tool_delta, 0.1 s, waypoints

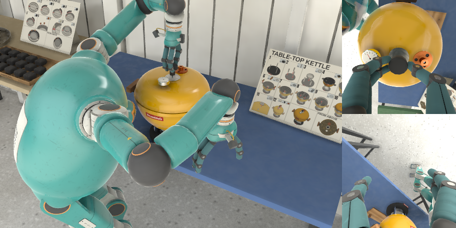R 135 734 817, -1 100 0, -93 -1 -36, 122, tips 0 -70 146, 12 69 146, -12 69 147. L 3 658 1276, -4 100 -2, 44 3 90, 33, tips 0 25 145, 12 -25 147, -12 -25 147. Base. Camera 987, 0 57 82, 100 1 0

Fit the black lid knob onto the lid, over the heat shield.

R500500500500500500501t500499499i500500500m500499500 L500500503500500500486t500487496i500511497m500511497 B500500500
